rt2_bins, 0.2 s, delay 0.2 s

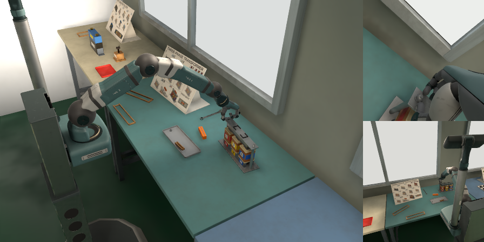R 760 -114 994, -4 -1 -100, 99 -16 -3, 10, tips 17 29 107, 17 65 108, 6 43 74. Base. Camera -128 -1201 1994, 39 71 -59, 87 -49 -1

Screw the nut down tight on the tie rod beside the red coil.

0 129 132 129 109 132 158 229 128 128 128 128 128 128 128 128 128 128 128 128
